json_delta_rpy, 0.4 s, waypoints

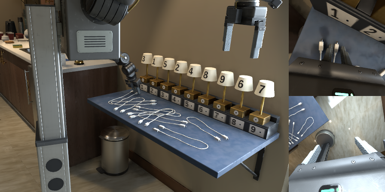R 416 -435 492, 0 0 -100, 0 -100 0, 110. L 479 624 18, 39 24 -89, 52 -85 0, 25. Base. Camera -111 -1039 604, 34 88 -33, 94 -35 3

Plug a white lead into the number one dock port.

{"right": {"position": {"x": 1.0, "y": 0.4, "z": -0.2}}, "left": {"position": {"x": 1.0, "y": 0.3, "z": -1.0}, "grip": 0.00}}
